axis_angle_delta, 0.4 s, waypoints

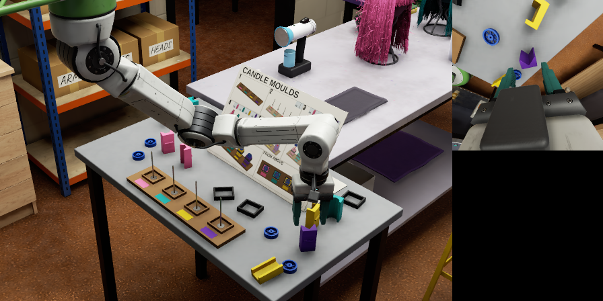R 676 -378 964, 0 0 -100, 78 -62 0, 56. Base. Camera -291 -1131 1944, 57 62 -54, 74 -67 0

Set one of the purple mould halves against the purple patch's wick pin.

position: 0.2 -0.1 -3.3; rotation: 0.08 -0.05 1.00 2.9
base: 0.0 0.0 0.0
